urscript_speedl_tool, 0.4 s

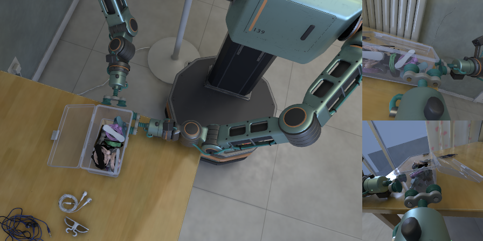R -67 1033 453, -7 16 -98, -100 -2 7, 40. L -14 1025 391, -98 8 17, 17 0 99, 0. Camera 1075, 13 92 37, 99 -14 0

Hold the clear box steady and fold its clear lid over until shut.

speedl(in_tool([-0.018, 0.072, -0.034, 0.53, -0.45, -0.14]), a=5) # right
rq_move(0) # right
speedl(in_tool([0.000, 0.000, 0.000, 0.00, 0.00, 0.00]), a=5) # left
rq_move(255) # left
